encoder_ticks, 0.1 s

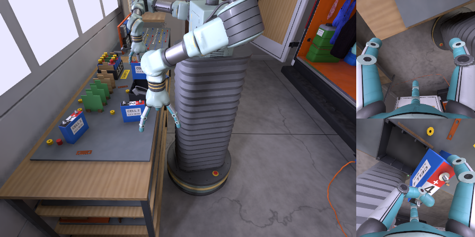R joints 97 39 -107 124 -119 91 -23, 402 -157 218, 0 0 -100, -17 -99 0, 106, tips 0 27 100, 70 34 145, -71 34 145. L joints -24 114 2 126 -103 68 -68, 334 419 234, 0 0 -100, 0 -100 0, 142, tips 0 82 147, 71 -41 147, -71 -41 147. Torso joints 465. Base. Camera 360 1009 729, -13 -76 -64, -99 16 1
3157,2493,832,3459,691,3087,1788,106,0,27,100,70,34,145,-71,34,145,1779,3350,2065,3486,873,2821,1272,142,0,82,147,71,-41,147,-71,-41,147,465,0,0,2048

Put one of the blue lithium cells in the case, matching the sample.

3146,2490,823,3457,679,3084,1792,92,0,27,100,46,31,149,-47,30,149,1780,3349,2064,3486,872,2821,1272,142,0,82,147,71,-41,147,-71,-41,147,466,0,0,2048
